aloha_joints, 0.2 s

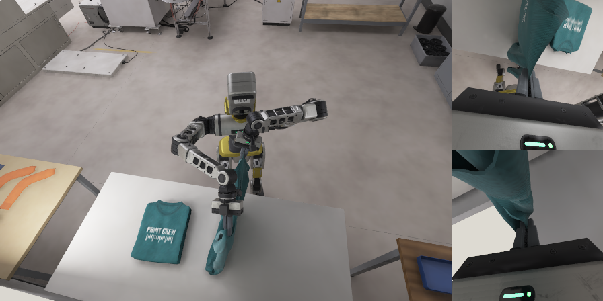R joints 123 16 -106 66 -101 66 -106, 666 -100 510, 79 -6 -62, 23 95 21, 3. L joints 144 22 -97 100 -44 79 65, 323 -14 510, 15 -26 -95, -24 -95 22, 3. Torso joints 485. Base. Camera 929 -64 1391, -59 -2 -81, 4 100 -6
[2.511, 0.385, -1.687, 1.747, -0.768, 1.381, 1.137, 0.02, 2.144, 0.281, -1.856, 1.155, -1.767, 1.150, -1.852, 0.02, 0.485, 0.000, 0.000, 0.000]

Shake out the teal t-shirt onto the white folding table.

[2.496, 0.438, -1.716, 1.823, -0.810, 1.373, 1.129, 0.00, 2.110, 0.233, -1.868, 1.143, -1.802, 1.124, -1.790, 0.01, 0.485, 0.000, 0.000, 0.000]
